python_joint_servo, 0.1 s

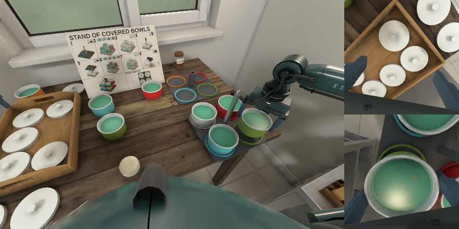R joints 82 73 -88 111 -94 86 -97, 406 -351 93, -1 0 -100, 70 71 0, 104. L joints 103 83 -83 107 -82 109 -103, 371 428 247, 0 0 -100, -78 63 0, 110. Torso joints 326. Base. Camera 108 -9 492, 67 -7 -74, -11 -99 0
right.servo_j([1.433, 1.272, -1.539, 1.931, -1.638, 1.496, -1.700])
right.gripper.move(0.104)
left.servo_j([1.803, 1.443, -1.451, 1.869, -1.436, 1.896, -1.805])
left.gripper.move(0.110)
torso.move(0.326)
base.move(0.000, 0.000, 0.000)

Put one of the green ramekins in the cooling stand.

right.servo_j([1.409, 1.270, -1.547, 1.928, -1.656, 1.468, -1.699])
right.gripper.move(0.094)
left.servo_j([1.803, 1.444, -1.451, 1.870, -1.436, 1.895, -1.805])
